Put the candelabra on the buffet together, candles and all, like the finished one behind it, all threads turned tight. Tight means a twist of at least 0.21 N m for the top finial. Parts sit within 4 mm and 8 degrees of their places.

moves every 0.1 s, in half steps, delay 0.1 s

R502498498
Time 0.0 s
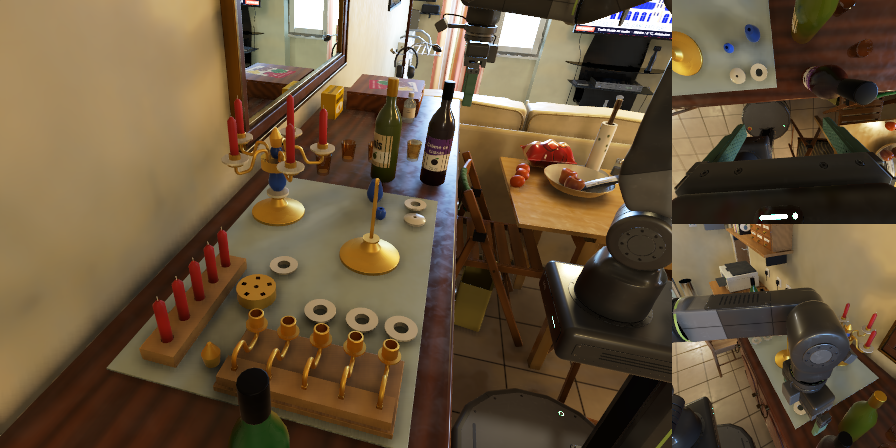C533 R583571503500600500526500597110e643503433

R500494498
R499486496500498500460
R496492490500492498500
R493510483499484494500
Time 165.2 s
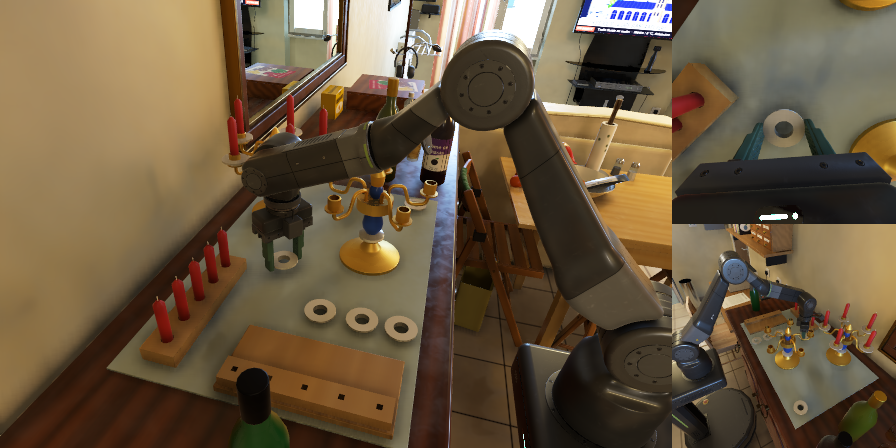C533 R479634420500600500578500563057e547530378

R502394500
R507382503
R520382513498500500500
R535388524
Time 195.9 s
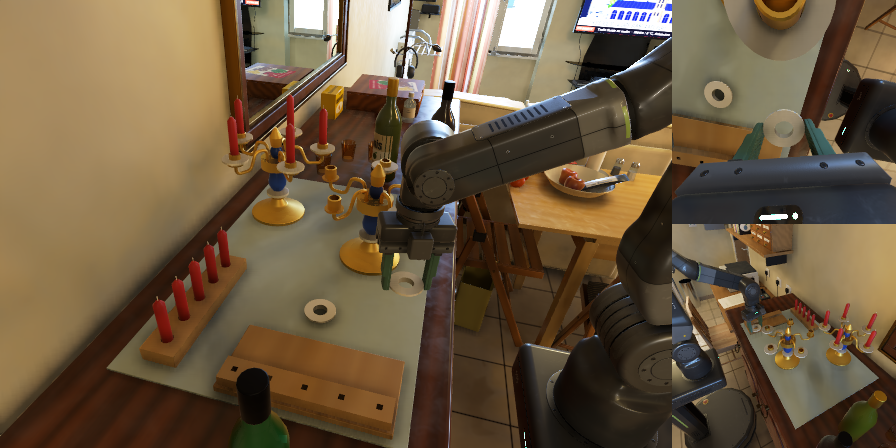C533 R533611381500600500600500504057e604502354

R446408562
R436426576502500498500
R427440584502500498500
R426448586502498498500
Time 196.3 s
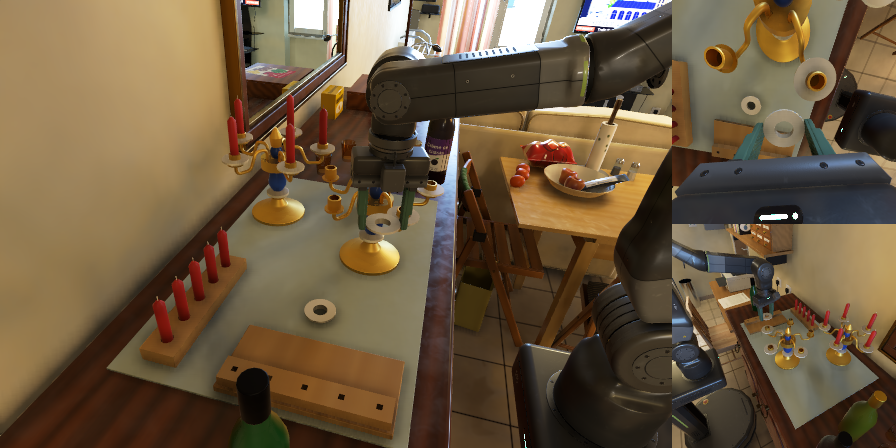C533 R521592395501600500600499504057e601502356

R431456581
R441466571504500499500
R457486554
R470506538502500500500
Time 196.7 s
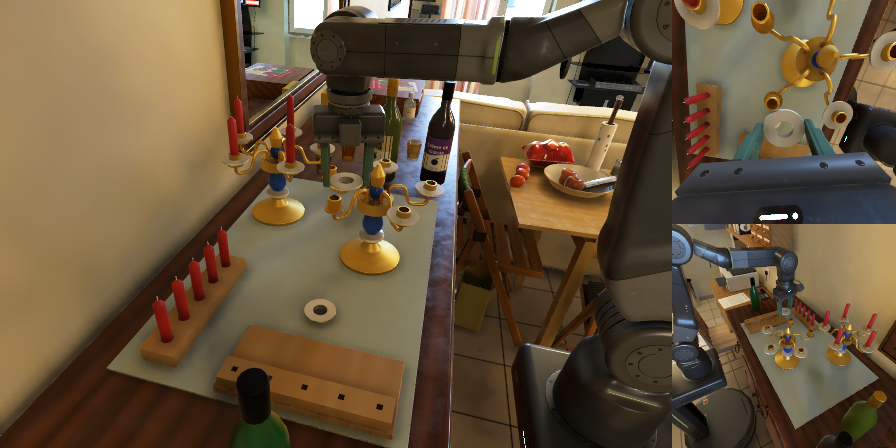C533 R508584410503600501600497505057e585506364

R483524519
R493532509
R498526502
R502514500
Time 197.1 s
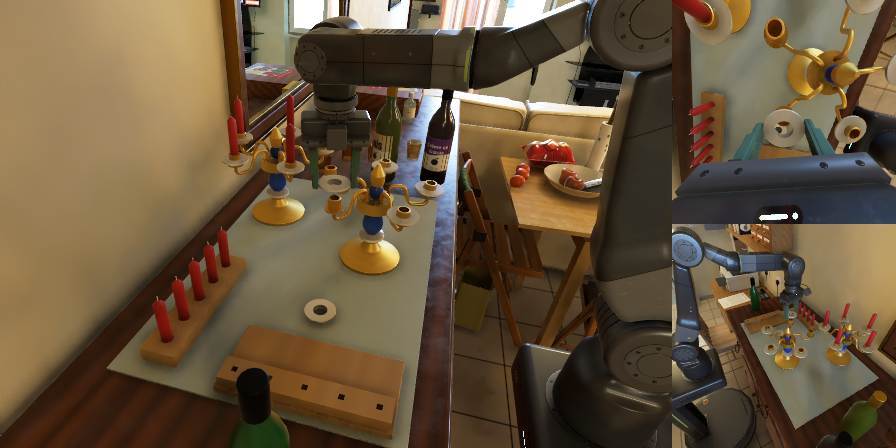C533 R503589416503600502600497505057e579509367

R502506498
hold
hold
hold
hold
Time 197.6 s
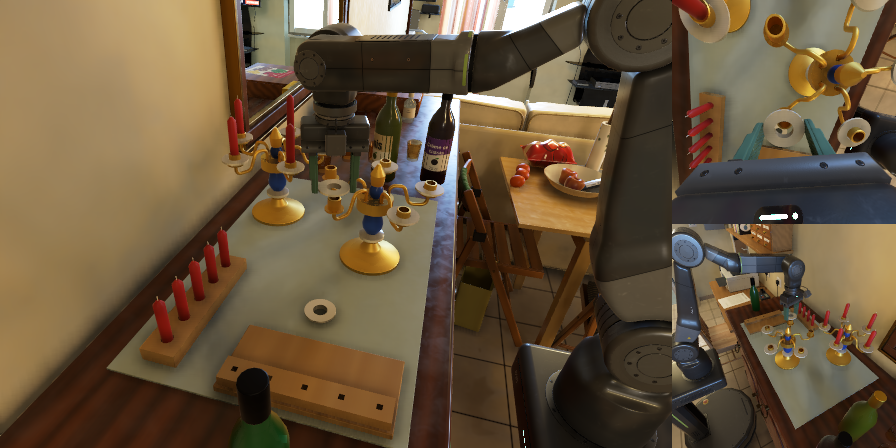C533 R503590416503600502600497505057e578509367

hold
hold
R504496499
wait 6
R504502497
R504506497
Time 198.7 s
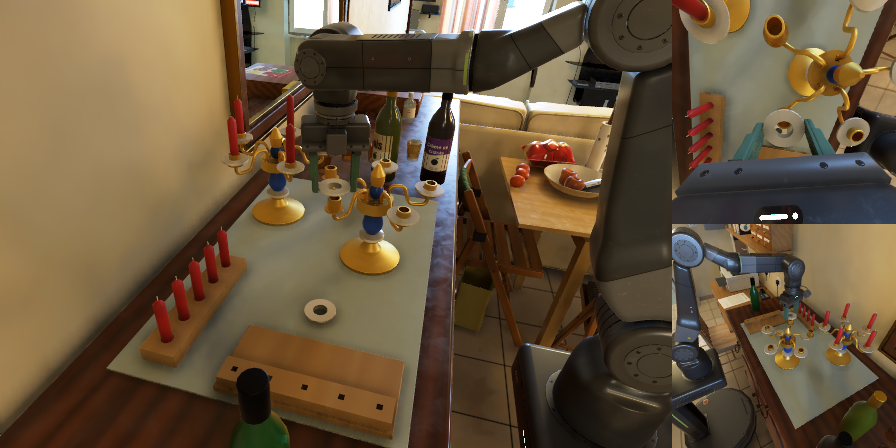C533 R503590416503600502600497505057e578509367

R502508498
R502508500
R504508499
R504508499
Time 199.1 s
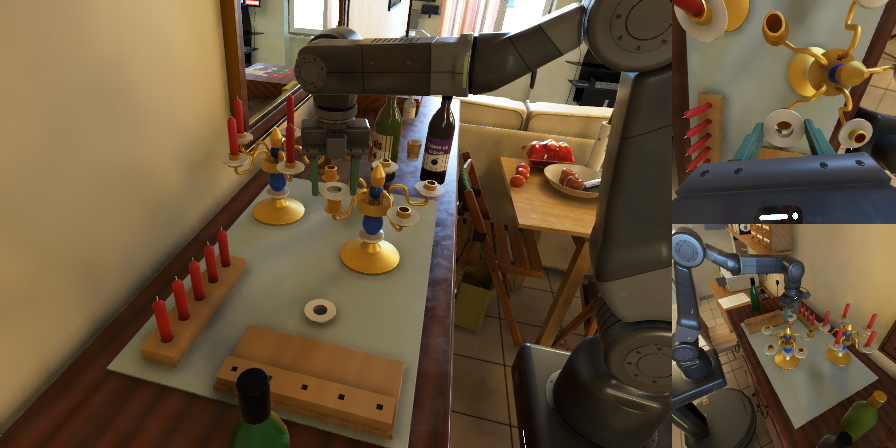C533 R503592416503600502600497505057e578509367

R502510498
R502510500
R504508499
R504508499
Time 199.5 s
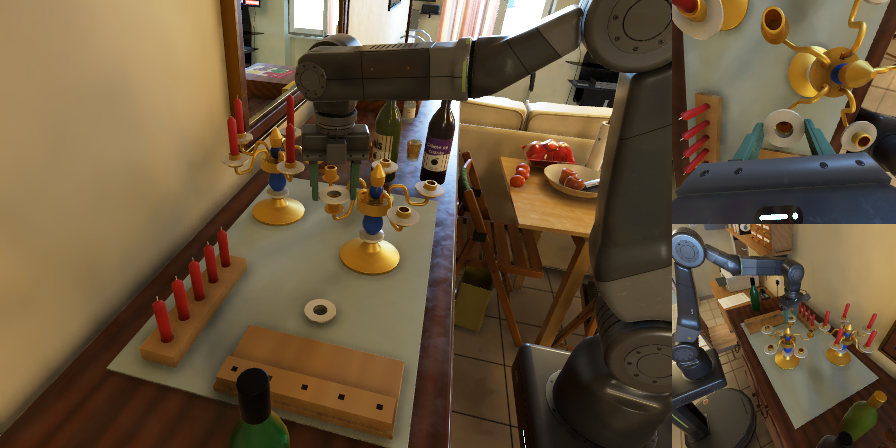C533 R503594416503600502600497505057e577509368

R502508500
R502510500
R504510499
R504508497
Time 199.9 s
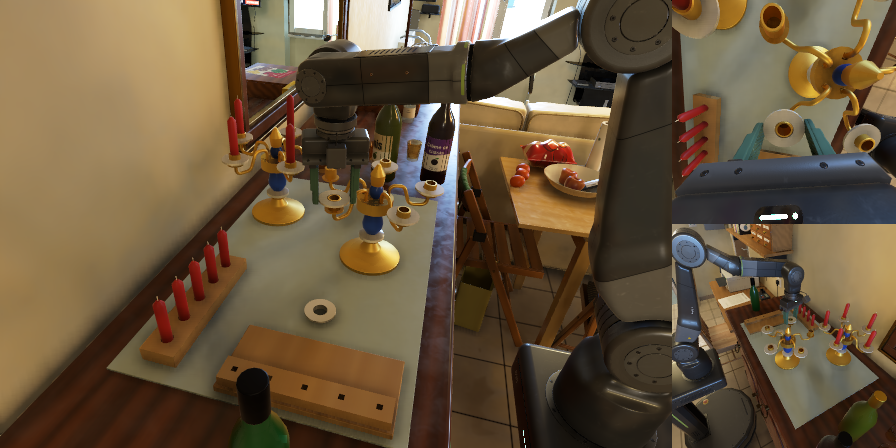C533 R504596416503600502600497505057e577510368

R502508498
R502506500
R502504500
hold
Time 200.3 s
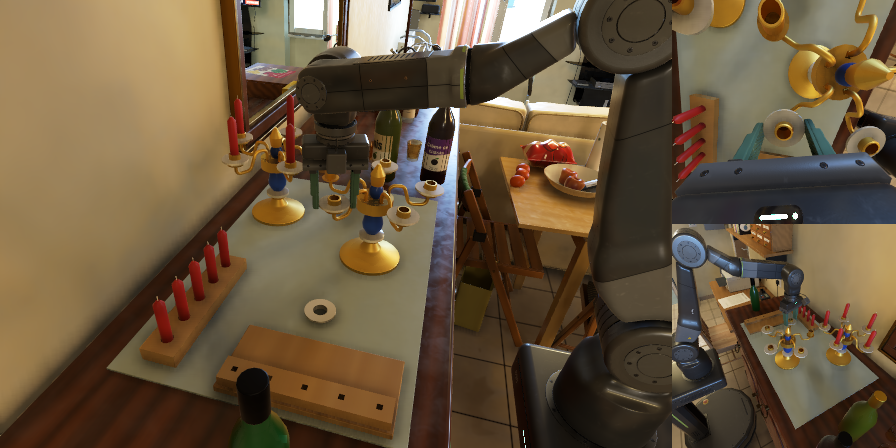C533 R504598416503600502600497505057e576510368

hold
hold
R504498499500500500512
hold
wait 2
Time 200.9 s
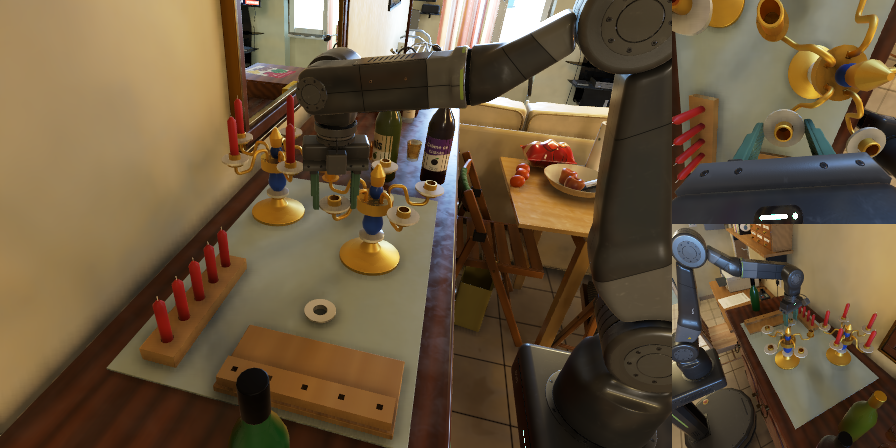C533 R504599416503600502600497505057e576510368

hold
hold
R502492498
R501482496
R499470484500498500503
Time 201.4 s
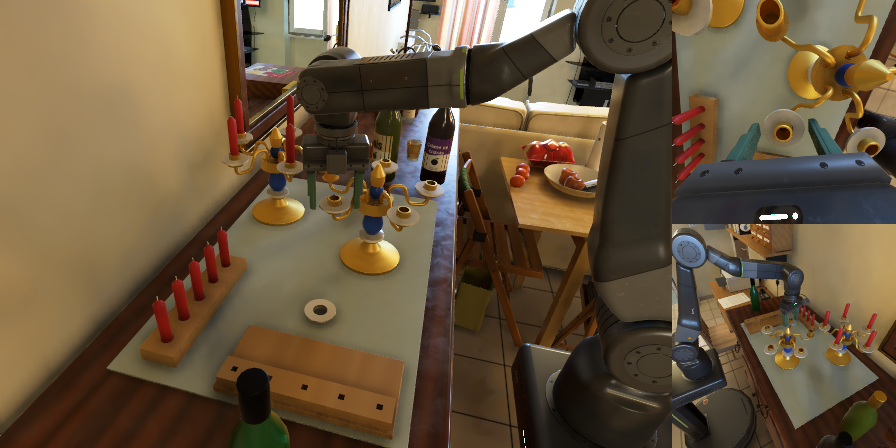C533 R504598416503600502600497505069e576510368

R496462464500494500500
R493466448498492502500
R494478440498490502500
R493502436498490502500
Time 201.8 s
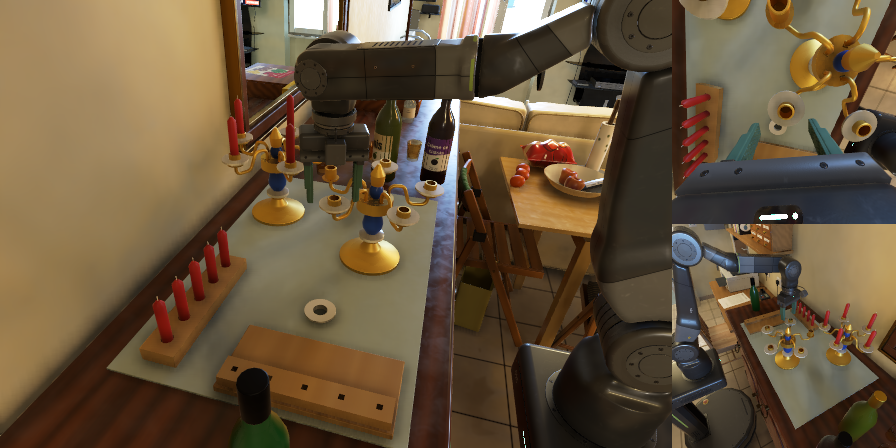C533 R503592411503600502600497508069e579508365

R490528433498490502500
R491554435498490502500
R491576437498490500500
R493592450498492500500
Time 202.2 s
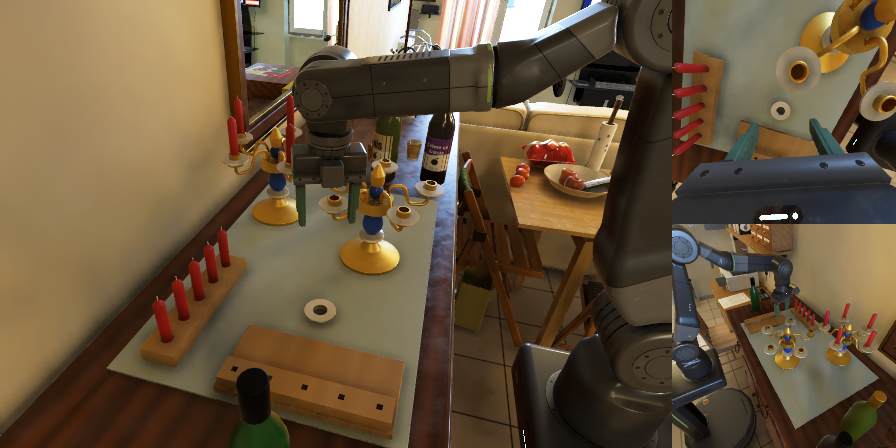C533 R500597395501600501599499516072e580508360

R497602470498494502500
R500602488
R501594496
R502576500
